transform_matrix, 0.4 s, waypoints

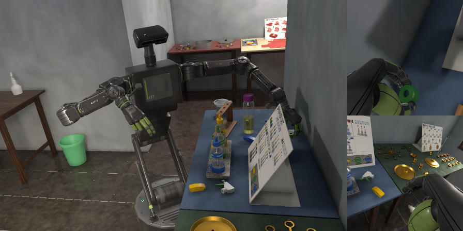R 458 -175 1065, 10 34 -93, 99 9 14, 74, tips 15 2 125, 24 91 125, 7 91 125, -10 40 66, -22 39 60. L 525 573 851, 0 0 -100, -96 -29 0, 28, tips 15 -24 124, 24 -67 125, 6 -68 125, -10 -40 58, -21 -40 53. Base. Camera 1596 -424 1642, -87 29 -41, 36 93 -11
right matrix: -0.128 0.987 0.099 0.458 0.935 0.087 0.345 -0.175 0.332 0.137 -0.933 1.065; gripper: 0.074; thumb: 0.015 0.002 0.125; index: 0.024 0.091 0.125; middle: 0.007 0.091 0.125; ring: -0.010 0.040 0.066; little: -0.022 0.039 0.060
left matrix: 0.286 -0.958 -0.001 0.525 -0.958 -0.286 0.002 0.573 -0.002 0.001 -1.000 0.851; gripper: 0.028; thumb: 0.015 -0.024 0.124; index: 0.024 -0.067 0.125; middle: 0.006 -0.068 0.125; ring: -0.010 -0.040 0.058; little: -0.021 -0.040 0.053
base: 0.000 0.000 0.000

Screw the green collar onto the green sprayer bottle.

right matrix: -0.037 0.990 0.133 0.460 0.775 -0.056 0.629 -0.067 0.631 0.126 -0.766 1.014; index: 0.024 0.091 0.126; middle: 0.007 0.092 0.125; little: -0.021 0.039 0.060
left matrix: 0.276 -0.961 0.002 0.520 -0.961 -0.276 -0.002 0.548 0.002 -0.001 -1.000 0.959; gripper: 0.014; thumb: 0.017 -0.046 0.118; index: 0.022 -0.056 0.122; middle: 0.006 -0.056 0.121; ring: -0.010 -0.041 0.057; little: -0.021 -0.041 0.051
